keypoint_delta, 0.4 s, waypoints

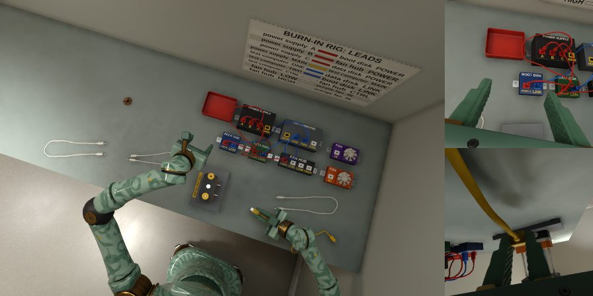R 155 1217 -40, -70 57 42, -52 0 -86, 17. L -68 990 205, 31 76 57, 90 -3 -44, 66. Base. Camera 1272, 1 98 19, 100 -1 0

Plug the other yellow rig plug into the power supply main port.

R540380506457438491475435518 L564493474578429474570443546 B500500500
